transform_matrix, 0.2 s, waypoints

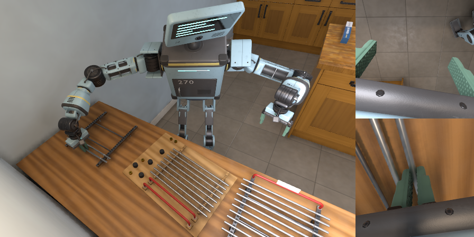R 481 -624 846, 0 -1 -100, 89 -45 0, 9. L 399 402 980, -1 0 -100, -64 -76 1, 110. Base. Camera 1102 53 1754, -69 -12 -71, -10 99 -8
right matrix: 0.447 0.894 0.001 0.481 0.894 -0.447 -0.005 -0.624 -0.004 0.003 -1.000 0.846; gripper: 0.009
left matrix: 0.764 -0.645 -0.005 0.399 -0.645 -0.764 -0.003 0.402 -0.002 0.005 -1.000 0.980; gripper: 0.110
base: 0.000 0.000 0.000

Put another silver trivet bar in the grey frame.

right matrix: 0.448 0.894 -0.003 0.479 0.894 -0.448 -0.001 -0.624 -0.002 -0.002 -1.000 0.844; gripper: 0.015
left matrix: 0.765 -0.645 -0.006 0.399 -0.645 -0.765 -0.005 0.401 -0.001 0.008 -1.000 0.980
